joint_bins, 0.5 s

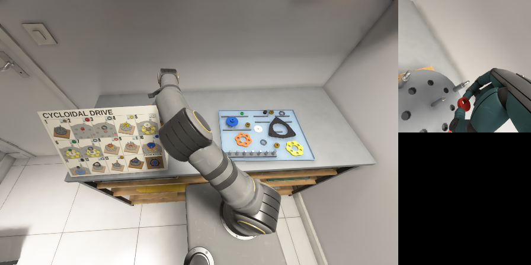R joints -59 45 -49 82 45 33 -15, 580 249 145, 0 0 -100, 97 25 0, 8, tips 14 25 90, 15 52 92, 6 38 53. Torso joints 530. Base. Head -6 57. Camera 10 152 689, 55 -6 -83, -10 -99 0

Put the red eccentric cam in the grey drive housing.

131 131 134 126 130 125 126 0 128 128 128 128 128 128 128 128 128 128 128 128 128 128 128
